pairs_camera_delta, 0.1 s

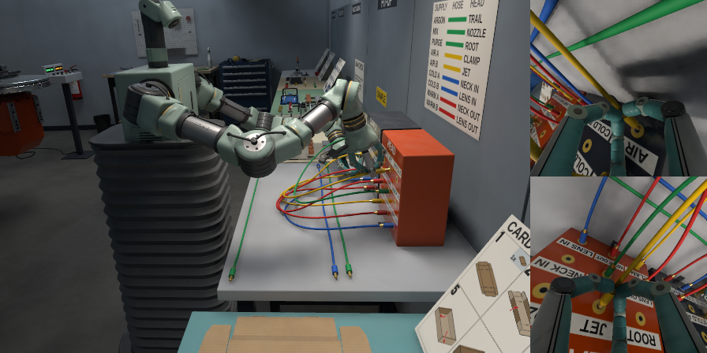R 299 -9 1118, 40 84 38, 7 -44 90, 3, tips 0 -15 133, 1 3 132, -8 7 132. L 326 -7 1466, 33 85 -41, 10 41 91, 2, tips 0 14 134, 1 -3 132, -8 -6 132. Camera 553, -5 -94 -35

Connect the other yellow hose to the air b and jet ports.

R: position x=+5 y=-3 z=-2 rotation rx=-0.3 ry=+0.5 rz=-1.3 grip=-3 thumb thumb_x=+0 thumb_y=+15 thumb_z=-10 index index_x=-15 index_y=-11 index_z=-15 middle middle_x=+14 middle_y=-10 middle_z=-13 | L: position x=+6 y=-4 z=-2 rotation rx=+0.7 ry=+0.6 rz=-1.7 grip=+9 thumb thumb_x=+0 thumb_y=-20 thumb_z=-15 index index_x=-21 index_y=+14 index_z=-24 middle middle_x=+20 middle_y=+13 middle_z=-20
